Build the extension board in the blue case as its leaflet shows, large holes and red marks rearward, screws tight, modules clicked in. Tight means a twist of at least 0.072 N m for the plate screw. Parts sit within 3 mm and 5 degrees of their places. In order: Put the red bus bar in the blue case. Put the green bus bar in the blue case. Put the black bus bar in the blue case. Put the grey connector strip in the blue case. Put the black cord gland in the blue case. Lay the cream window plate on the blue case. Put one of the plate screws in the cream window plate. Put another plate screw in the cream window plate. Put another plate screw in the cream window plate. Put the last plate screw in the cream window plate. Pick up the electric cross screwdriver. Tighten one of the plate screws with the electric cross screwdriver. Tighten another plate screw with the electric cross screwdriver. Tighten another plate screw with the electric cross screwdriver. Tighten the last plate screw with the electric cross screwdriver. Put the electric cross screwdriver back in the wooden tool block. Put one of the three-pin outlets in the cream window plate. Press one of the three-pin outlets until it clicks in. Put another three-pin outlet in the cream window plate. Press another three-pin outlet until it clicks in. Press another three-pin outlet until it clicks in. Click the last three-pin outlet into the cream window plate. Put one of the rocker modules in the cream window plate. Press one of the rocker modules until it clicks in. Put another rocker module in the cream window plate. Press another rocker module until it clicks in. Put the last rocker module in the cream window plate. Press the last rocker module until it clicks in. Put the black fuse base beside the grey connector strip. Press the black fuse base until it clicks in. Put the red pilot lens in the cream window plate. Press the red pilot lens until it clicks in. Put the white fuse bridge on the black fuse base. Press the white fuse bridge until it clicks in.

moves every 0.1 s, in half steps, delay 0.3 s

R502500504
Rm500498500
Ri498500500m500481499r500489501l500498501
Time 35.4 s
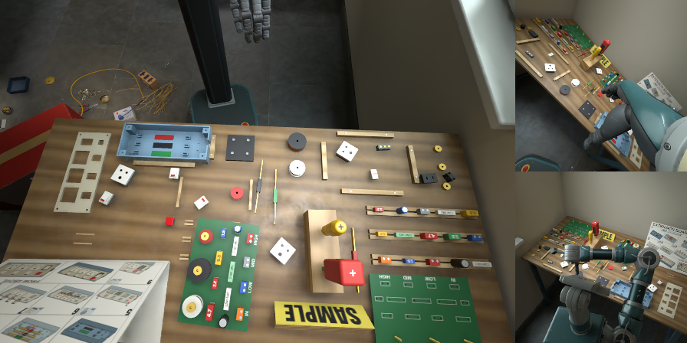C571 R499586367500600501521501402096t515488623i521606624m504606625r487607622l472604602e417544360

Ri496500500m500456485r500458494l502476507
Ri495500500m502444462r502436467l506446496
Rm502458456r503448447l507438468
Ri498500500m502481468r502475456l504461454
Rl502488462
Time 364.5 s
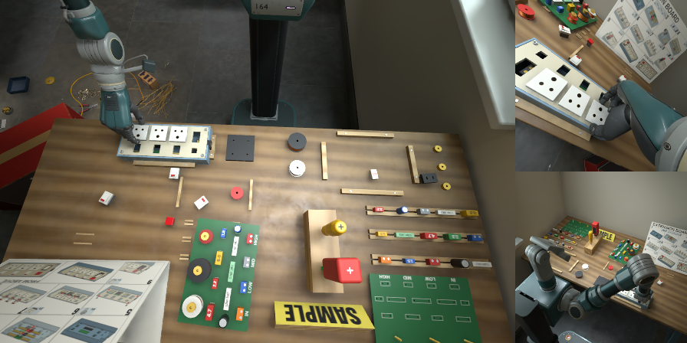C571 R414654338500600501495501400029t515516624i515576625m507544570r490540562l479539556e416528388

hold
R503498501m500500497r499501498l500501498
R503492501
R503490501m500500497r499501498e491498518
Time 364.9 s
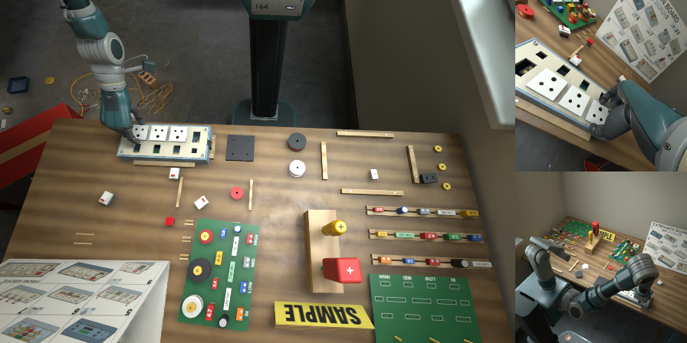C571 R414654338500600501495501400028t515517624i515576625m507544567r491540559l479540553e416528388

Rt501512498m500501498r500501498l500501499
R502498504t501508499i501494499r500502499
Rt501507499i501493499
Rt501508499i501492499
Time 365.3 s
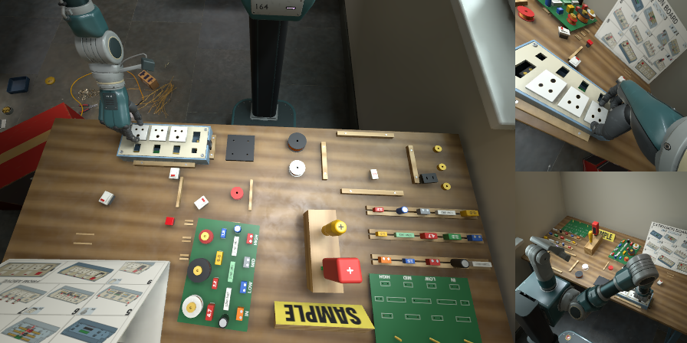C571 R414652338500600501495501400020t515523623i515570624m507544564r490541557l478541552e416528390

R504500503t501509499
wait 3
Rt501506499i501493499
Rt500499500i500501500m500499505r500499502l500500502
Rt500492500i500508500m500498508r500498507l501498504
Rt500489500i499511500m500500507r500496507l501498507
Rt500488500i499513500m499500506r500499507
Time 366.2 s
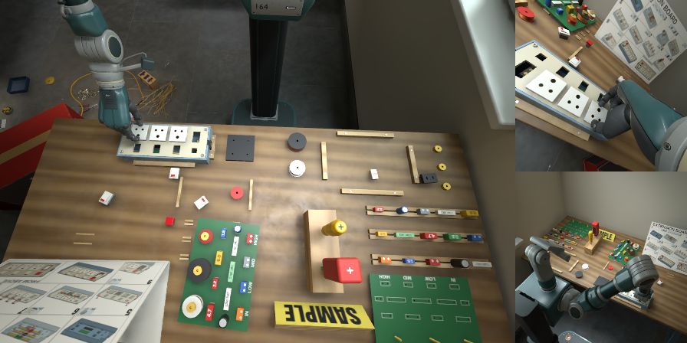C571 R414652338500600501495501400019t515523624i516570625m507544566r490542558l478541552e416528390

Rt500492500i500506500m499500504r500500504l500499504
Rt500498500l500500502
Ri500499500
hold
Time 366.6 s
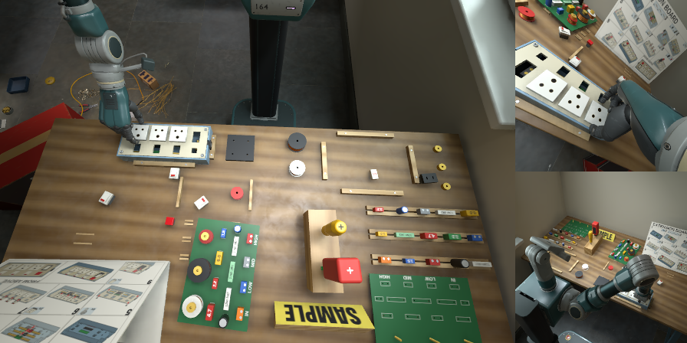C571 R414653338500600501495501400036t515512624i515582625m506544573r490540565l479539559e416528390

hold
R501480502
R499464503
R487458500500494500500
R470464495500488500500t500503500i500497500
R443478489500480500500t500505500i500495500
